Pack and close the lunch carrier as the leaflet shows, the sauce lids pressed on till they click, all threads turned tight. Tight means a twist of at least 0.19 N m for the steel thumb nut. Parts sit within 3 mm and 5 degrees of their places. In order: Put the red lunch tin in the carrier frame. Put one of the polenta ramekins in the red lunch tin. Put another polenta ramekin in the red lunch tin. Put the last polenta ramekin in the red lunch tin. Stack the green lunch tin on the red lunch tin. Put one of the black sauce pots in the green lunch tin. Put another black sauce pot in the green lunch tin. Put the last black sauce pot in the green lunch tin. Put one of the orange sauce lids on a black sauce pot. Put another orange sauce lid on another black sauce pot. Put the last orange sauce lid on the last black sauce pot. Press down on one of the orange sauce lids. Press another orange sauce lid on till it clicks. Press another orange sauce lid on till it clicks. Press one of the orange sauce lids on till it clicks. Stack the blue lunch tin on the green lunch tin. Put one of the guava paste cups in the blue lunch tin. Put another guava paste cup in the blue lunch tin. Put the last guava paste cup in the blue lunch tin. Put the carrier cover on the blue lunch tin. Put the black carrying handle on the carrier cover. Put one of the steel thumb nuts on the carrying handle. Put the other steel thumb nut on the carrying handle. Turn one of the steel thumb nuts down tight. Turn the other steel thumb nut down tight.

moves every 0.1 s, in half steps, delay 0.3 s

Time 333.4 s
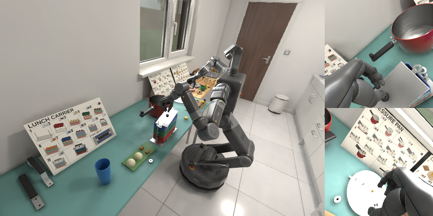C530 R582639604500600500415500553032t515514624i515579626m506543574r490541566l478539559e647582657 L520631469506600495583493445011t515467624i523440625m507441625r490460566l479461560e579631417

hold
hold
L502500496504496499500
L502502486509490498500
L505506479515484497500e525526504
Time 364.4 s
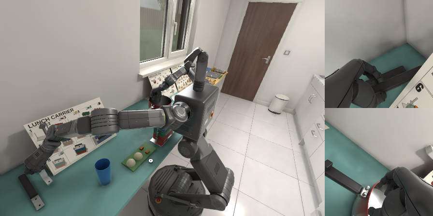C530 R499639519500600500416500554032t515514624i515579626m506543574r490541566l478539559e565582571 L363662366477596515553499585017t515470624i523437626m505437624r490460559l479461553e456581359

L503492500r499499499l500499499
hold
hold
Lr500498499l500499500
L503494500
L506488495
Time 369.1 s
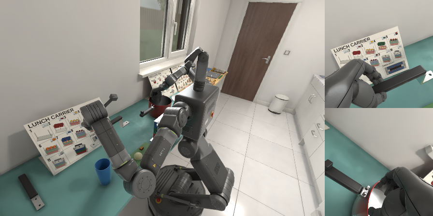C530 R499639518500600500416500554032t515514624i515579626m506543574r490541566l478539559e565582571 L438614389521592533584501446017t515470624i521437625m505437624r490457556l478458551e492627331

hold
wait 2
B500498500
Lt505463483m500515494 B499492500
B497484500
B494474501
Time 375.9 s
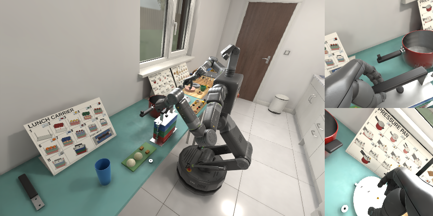C530 R574639597500600500415500553032t515514624i515579626m506543574r490541566l478539559e638582650 L514627457518593531587500450017t513470624i521438625m506437625r490457556l478458551e576637411

L501500502t503480494i500513496m500508497
Lt499500500i500501500m500501500
Lt500501500i500499500m500499500
Lt499501500i499498500m500498500
Lt500501500i499498500m500498500
L501496502498500501500t500502500i499497500m500497500
L500484503t501508499i500492499m500492500r500500503l500501501
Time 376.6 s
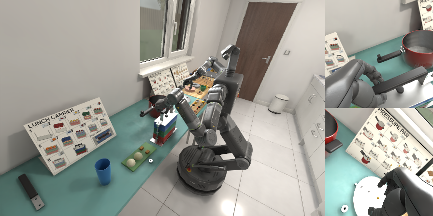C530 R574639597500600500415500553032t515514624i515579626m506543574r490541566l478539559e638582650 L514627457518593531587500450021t513473624i522436626m506436625r490457556l478458551e576637411

L501470504t501507500i501493500r500501504l501502505
L498458501501496502500t501504500i502495500m500496500r500502507l500501504
L497454492501492502500l500501503
L493466470498484501500r500500503l500500502e502480489
L489488448496478501500i501500500r500500502e523486483
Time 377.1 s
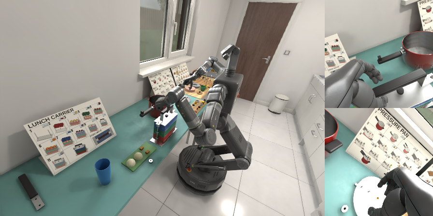C530 R574639597500600500415500553032t515514624i515579626m506543574r490541566l478539559e638582650 L514623457517594531587500450036t514479624i522428625m506428625r490458559l478460554e575635411

L486514433496472501500r500500502l501500502e532502489
L483534430494466502500e536524498
L485546432494462502500r500500502l500500502e538532504
L484550437494462502500r500501501e539532506
L486552443494464502500
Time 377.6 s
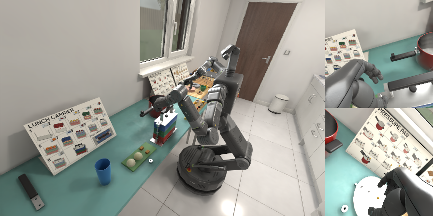C530 R574639597500600500415500553032t515514624i515579626m506543574r490541566l478539559e638582650 L510622443509595531596500471036t514479624i524428626m506428625r490459565l479460557e578634408

L487552445493462500500
L488552447493462500500l501501501
L488552449493462500500
L487552452493462500500
L487554452494462499500
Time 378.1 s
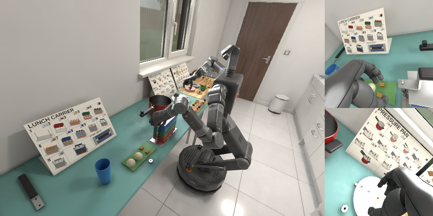C530 R574639597500600500415500553032t515514624i515579626m506543574r490541566l478539559e638582650 L506634428499596528600500503036t514479624i524428626m506428625r490460566l478460559e587640410

L487558452494462499500
L487560452494462499500
L487564452493462498500
L486572453493462498500
L488574459493464498500e512518513
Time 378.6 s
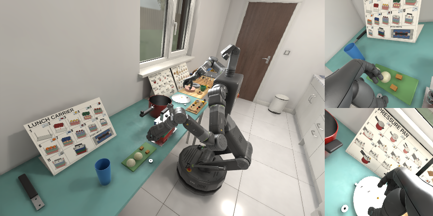C530 R574639597500600500415500553032t515514624i515579626m506543574r490541566l478539559e638582650 L502652413491597521592500540036t514479624i524428626m506428625r490460566l479461560e595647413

L491576467496468498500e511518514
L495564479496476498500
L496550491497484500500
L497526500
L501508502500498500500
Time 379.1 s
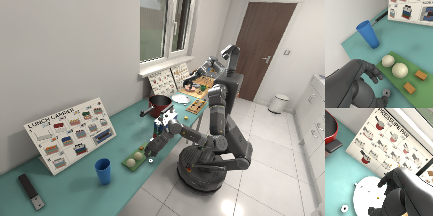C530 R574639597500600500415500553032t515514624i515579626m506543574r490541566l478539559e638582650 L499671402488598514576500565036t514479624i524428626m506428625r490460566l479461560e597652417

hold
hold
L500512503499498498500
L500528503
L500534503
L500530500
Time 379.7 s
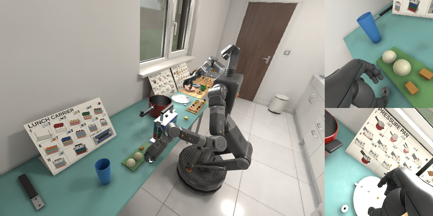C530 R574639597500600500415500553032t515514624i515579626m506543574r490541566l478539559e638582650 L499675402488598513573500568036t514479624i524428626m506428625r490460566l479461560e598654418

L501524502
L501518502
hold
Lm501499501
hold
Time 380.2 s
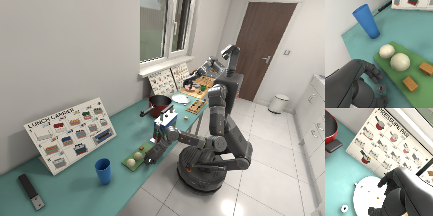C530 R574639597500600500415500553032t515514624i515579626m506543574r490541566l478539559e638582650 L499683402488599513573500569036t514479624i524428626m506428625r490460566l479461560e599656421

Lm501498501
Lt501497500i500504500m500501501
Lt501495500i500506500m500503501
hold
Lt500496500i500506500m500504501
Lt500496500i500506500m500504500
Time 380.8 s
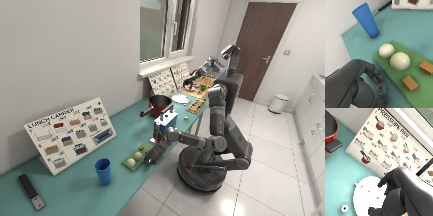C530 R574639597500600500415500553032t515514624i515579626m506543574r490541566l478539559e638582650 L499684402488599512573501569033t515478624i524430626m506429625r490460566l479461560e599656421

Lt500496500i500506500m500505500
Lt500496500i500506500m500505500
Lt500501500i500502500
Lt500501500m500504501
Lt500495499i499504499m500501500
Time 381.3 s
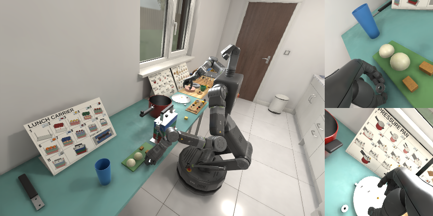C530 R574639597500600500415500553032t515514624i515579626m506543574r490541566l478539559e638582650 L499684402488599512573501568020t515472624i524438626m507435625r490460566l479461560e599656421

Lt501487497i499507498m499502499r500499498l500499498
Lt502480495i498509497m499505498r500500497l501500497
Li498509497m499506498
L501490502t502482495i498510497m500507498r500500497l501500497
L501474502i498511496r500500497
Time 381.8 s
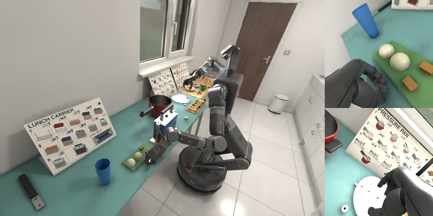C530 R574639597500600500415500553032t515514624i515579626m506543574r490541566l478539559e638582650 L499684402488598512573501568018t515471624i524440626m506437625r490460565l479461559e599656421

L500456503500502500500m500507497l500500498
L501446504500504500500r500500497l500500498
L500434507500508500500t502486496i499509497m500506498l500500498
L501420512500510500500r500499497l500499498
L502410523500514500500t502488496i499508497m500504498l500499498e483468473
